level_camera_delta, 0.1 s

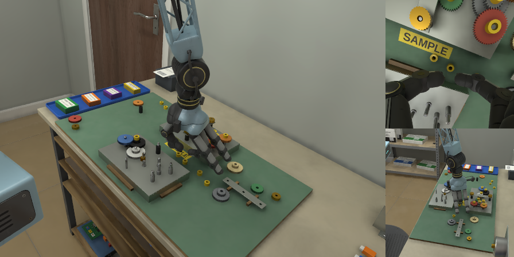R 32 538 709, 4 99 10, 89 1 -46, 16, tips 0 -21 158, 30 124 157, 0 18 160, -30 124 158. Camera 596, 5 54 84, 99 -10 0

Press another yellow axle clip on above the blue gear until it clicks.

R503517500501501499501t500500500i500500500m500500500r500500500
